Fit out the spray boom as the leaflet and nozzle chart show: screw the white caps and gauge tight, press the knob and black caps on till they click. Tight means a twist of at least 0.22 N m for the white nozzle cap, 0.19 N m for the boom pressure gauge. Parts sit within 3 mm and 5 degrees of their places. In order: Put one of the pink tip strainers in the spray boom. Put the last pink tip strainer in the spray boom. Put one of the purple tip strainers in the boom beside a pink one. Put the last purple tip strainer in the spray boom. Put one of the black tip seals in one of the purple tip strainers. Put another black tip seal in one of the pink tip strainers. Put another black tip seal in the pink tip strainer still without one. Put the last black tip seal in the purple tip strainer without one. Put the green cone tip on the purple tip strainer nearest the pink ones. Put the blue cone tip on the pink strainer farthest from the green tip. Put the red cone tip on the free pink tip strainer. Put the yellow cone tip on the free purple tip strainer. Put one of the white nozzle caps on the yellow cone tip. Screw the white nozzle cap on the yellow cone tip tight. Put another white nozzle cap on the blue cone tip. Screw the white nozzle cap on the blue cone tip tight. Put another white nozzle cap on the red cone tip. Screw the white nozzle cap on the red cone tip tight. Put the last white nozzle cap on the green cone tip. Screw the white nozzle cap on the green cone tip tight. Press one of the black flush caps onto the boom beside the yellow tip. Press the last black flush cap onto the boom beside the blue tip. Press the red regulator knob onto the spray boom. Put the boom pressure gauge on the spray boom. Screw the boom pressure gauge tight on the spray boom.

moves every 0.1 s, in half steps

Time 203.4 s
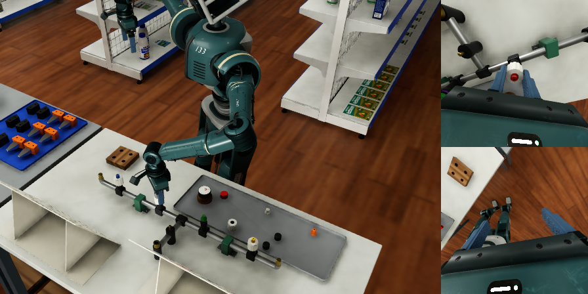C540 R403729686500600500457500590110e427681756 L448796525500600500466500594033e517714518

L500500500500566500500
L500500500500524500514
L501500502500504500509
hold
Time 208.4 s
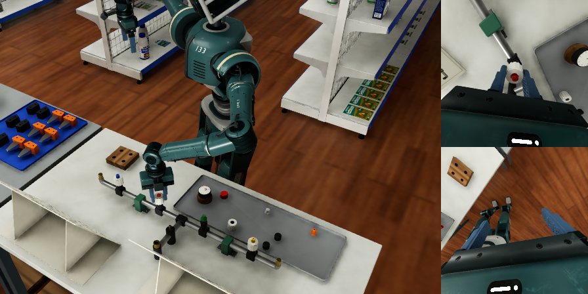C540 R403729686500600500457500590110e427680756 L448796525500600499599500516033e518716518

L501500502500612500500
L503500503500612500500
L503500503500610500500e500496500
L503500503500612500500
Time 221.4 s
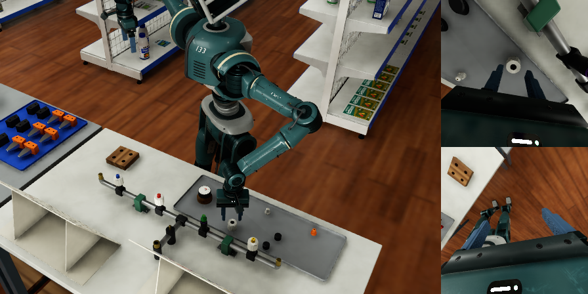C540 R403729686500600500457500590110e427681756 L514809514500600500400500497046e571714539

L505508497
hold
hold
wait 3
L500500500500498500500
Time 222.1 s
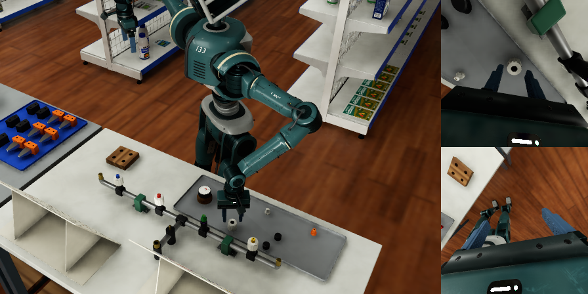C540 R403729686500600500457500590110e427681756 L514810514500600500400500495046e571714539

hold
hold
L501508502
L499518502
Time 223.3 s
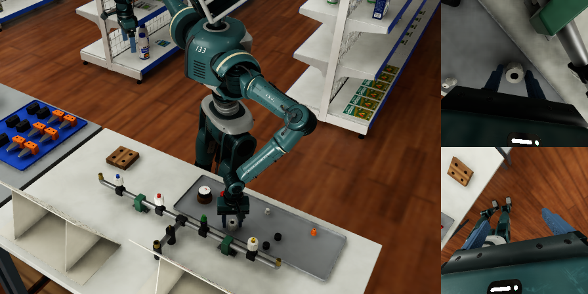C540 R403729686500600500457500590110e427680757 L514818514500600500400500494046e565712534

hold
hold
hold
hold
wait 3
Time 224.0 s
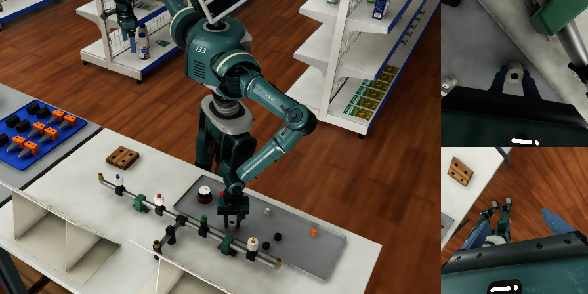C540 R403729686500600500457500590110e427680756 L514818514500600500400500494033e565712534

L500488500
L500474500
L500458500500498500500
L499446498500494500500
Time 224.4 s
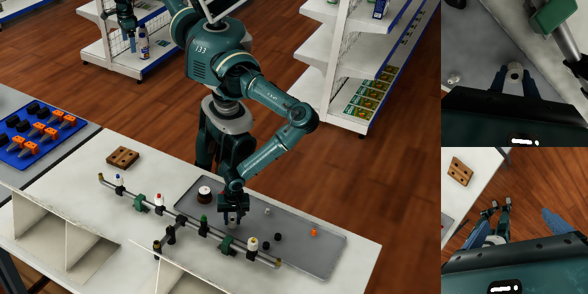C540 R403729686500600500457500590110e427680756 L514813514500600500400500493033e568711536

L498440492500482500500
L493442483500470500500e522502519
L489446476500466500500e512506513
L485448469500464500500e504508501
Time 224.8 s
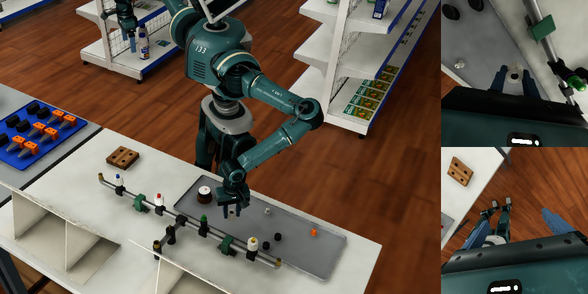C540 R403729686500600500457500590110e427680756 L513801511499600500403499475033e573711540

L481450466499464498500
L476454465499464498500
L470456466500464500500
L465460470500464500500
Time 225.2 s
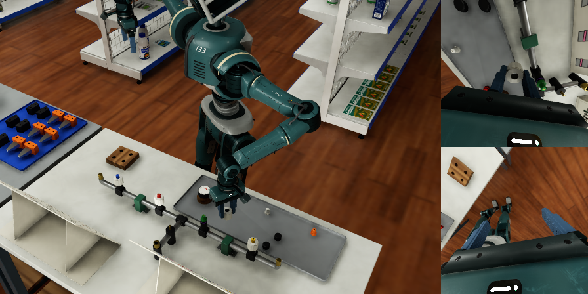C540 R403729686500600500457500590110e427680756 L508790504500600500413500450033e570712538

L458464474500466500500
L453468479500466500500
L450476484498464501500
L452486490498466501500
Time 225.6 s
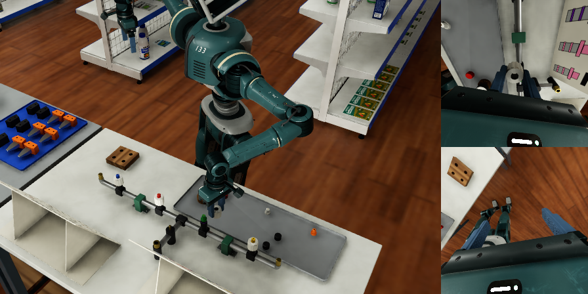C540 R403729686500600500457500590110e427680756 L500784499500600500427500432033e563712532

L464498497500472500500
L481506499500480500500
L492506500500490500500
hold
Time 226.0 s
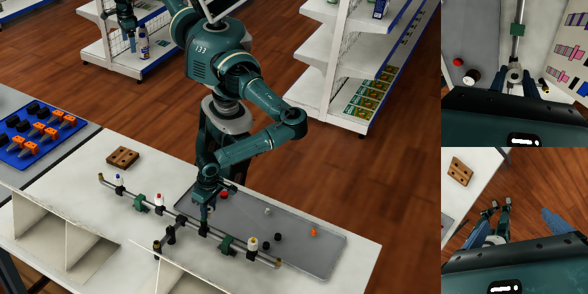C540 R403729686500600500457500590110e427680756 L493783499500600500441500419033e559712529

hold
hold
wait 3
L491504506
L483510513
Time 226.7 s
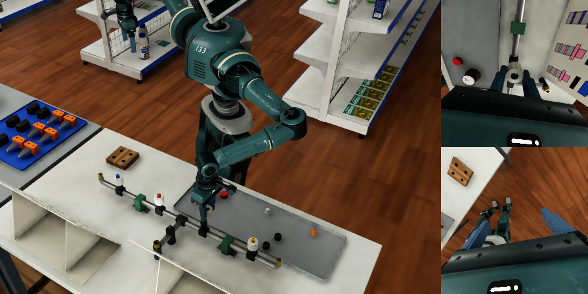C540 R403729686500600500457500590110e427680756 L492784499500600500441500419033e559712529

L481516515
L485522512
L491526506
L496528501
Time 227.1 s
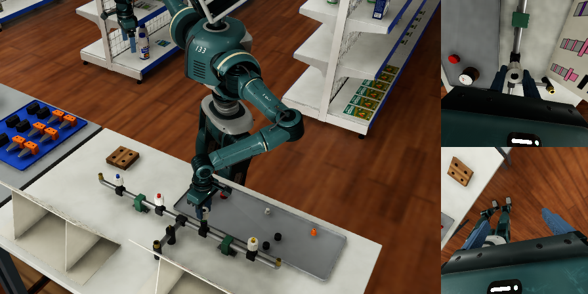C540 R403729686500600500457500590110e427680756 L489789502500600500441500419033e556712527

L500528500
L500528500
L500526500
L500522500
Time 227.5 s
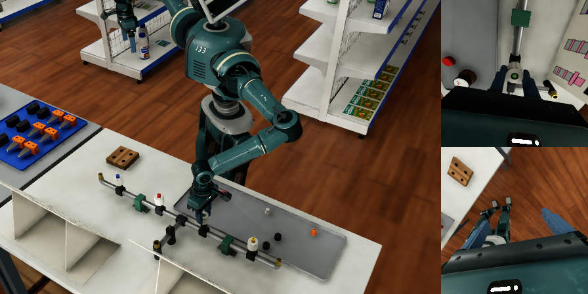C540 R403729686500600500457500590110e427680757 L489795501500600500441500419033e554713526

hold
L502504501
L502504501500498500500
hold
hold
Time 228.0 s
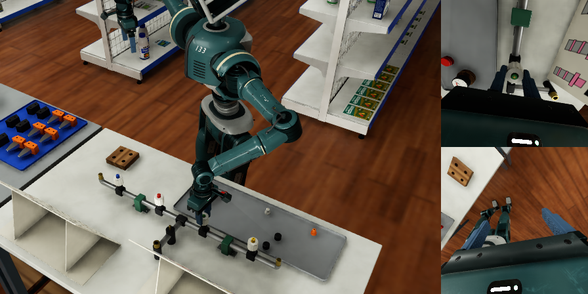C540 R403729686500600500457500590110e427680756 L489795501500600499442500419033e554713526

L502504501500544500500
L502504501500588500500
L502504501500608500500
L502504501500608500500
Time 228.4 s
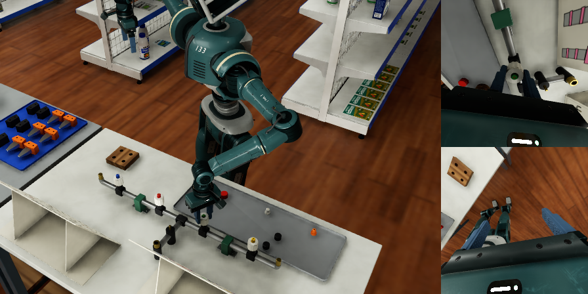C540 R403729686500600500457500590110e427680756 L489795501500600499410500457033e554713526

L500504500500608500500
L500504500500610500500
L500504500500608500500
L500504500500608500500e498504501
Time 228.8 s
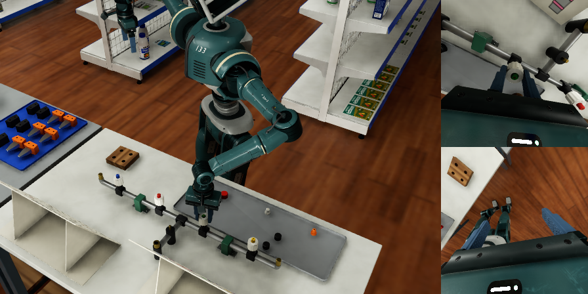C540 R403729686500600500457500590110e427680756 L489795501500600499406500534033e554712526

L500504500500608500500
L500504500500602500500
L498504501500564500500
L498502501500526500514
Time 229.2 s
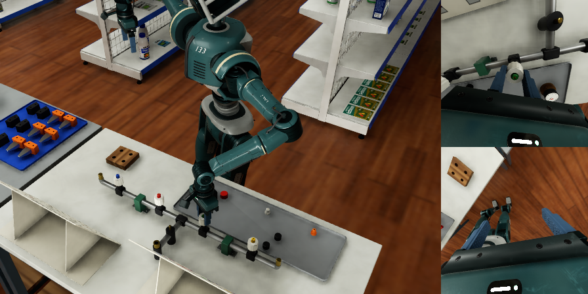C540 R403729686500600500457500590110e427681756 L489795501500600499447500585033e554713526

L498502501500506500509
hold
hold
hold
hold
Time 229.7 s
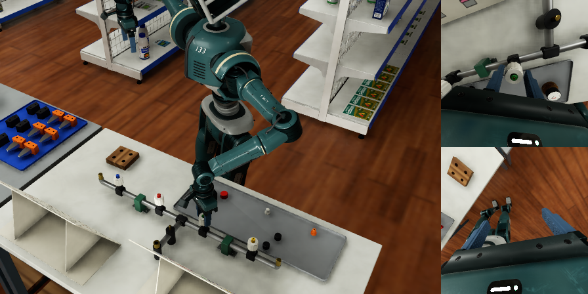C540 R403729686500600500457500590110e427681756 L489796501500600500449500586042e554713526

L500500500500454500500
L500500500500408500500
L500500500500390500500
L500500500500388500500
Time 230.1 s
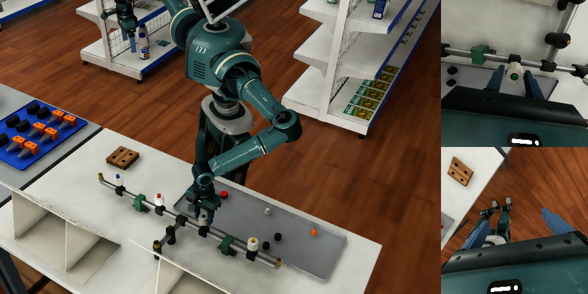C540 R403729686500600500457500590110e427681756 L489796501500600499412500548042e554712526

L500500500500390500500
L500500500500390500500
L500500500500388500500
L500500500500388500500
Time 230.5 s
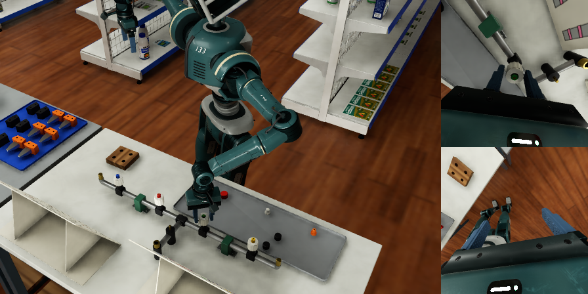C540 R403729686500600500457500590110e427681756 L489796501500600499402500479042e553712526

L500500500500388500500
L500500500500388500500
L500500500500388500500
L500500500500388500500
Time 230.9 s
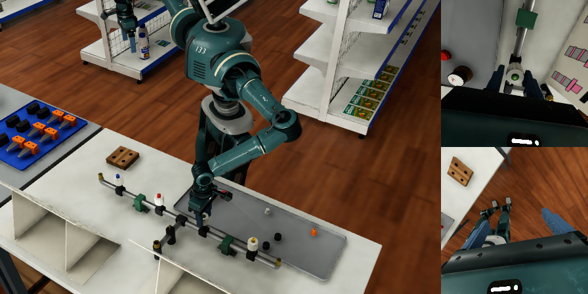C540 R403729686500600500457500590110e427681756 L489796501501600500459500409042e553712526

L500500500498388501500
L500500500498388501500
L500500500500388500500e502506501
L500500500500388500500
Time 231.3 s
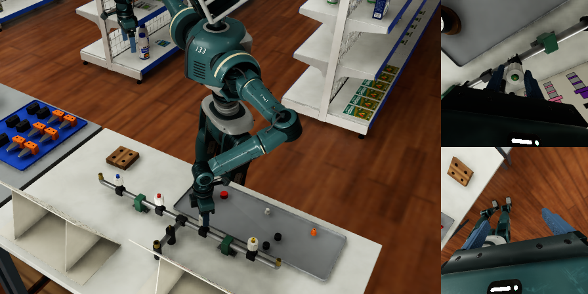C540 R403729686500600500457500590110e427681756 L489796501500600500539500408042e553712526

L500500500500386500500
L500500500500388500500
L500500500500388500500
L500500500500388500500
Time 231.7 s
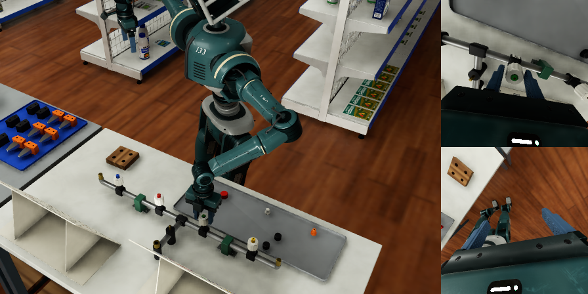C540 R403729686500600500457500590110e427681756 L489796501500600500595500468042e554712526

L500500500500390500500
L500500500500388500500
L500500500500388500500
L500500500500388500500
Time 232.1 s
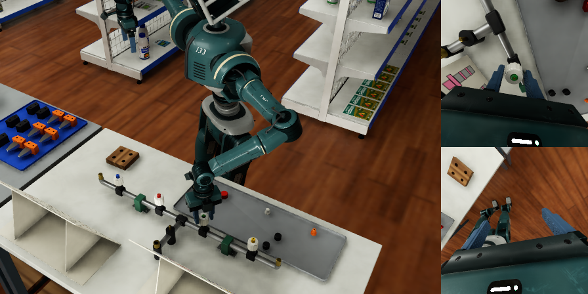C540 R403729686500600500457500590110e427681756 L489796501500600500588500547042e554712526

L500500500500388500500
L500500500500388500500
L500500500500388500500
L500500500500396500500
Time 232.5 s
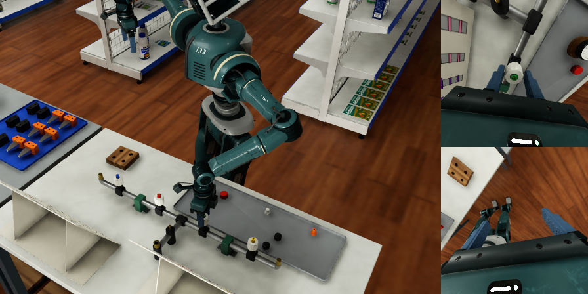C540 R403729686500600500457500590110e427681756 L489796501500600499525501597042e554712526

L500500500500434500500
hold
hold
L500500500500500500479
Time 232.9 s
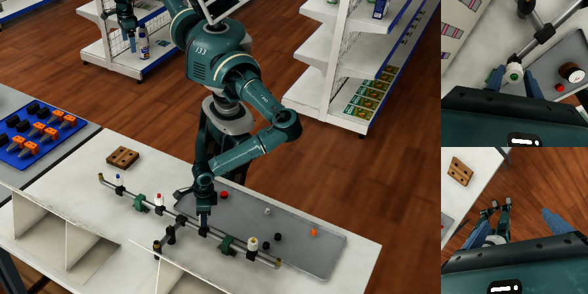C540 R403729686500600500457500590110e427681756 L489796501500600499496501600042e553712526

hold
hold
hold
L501500502500508500500
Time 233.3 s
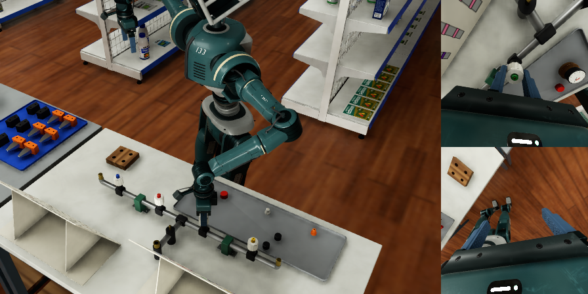C540 R403729686500600500457500590110e427681756 L489796501500600499495501600033e553712526

Re498500501 L501502502500546500500e502508501
L501502502500588500500
L501502502500612500500
L501502502500614500500
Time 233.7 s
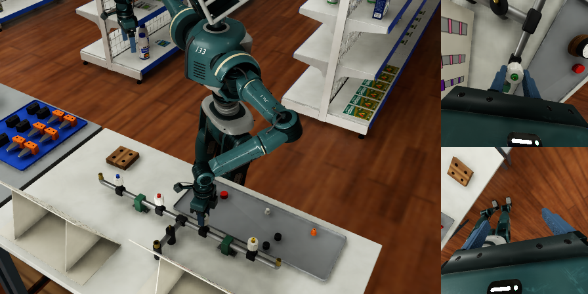C540 R403729686500600500457500590110e427681756 L489796501500600499547501588033e554713526

L501502502499612498500
L501502502499614498500
L501502502500614500500
L501502502500612500500
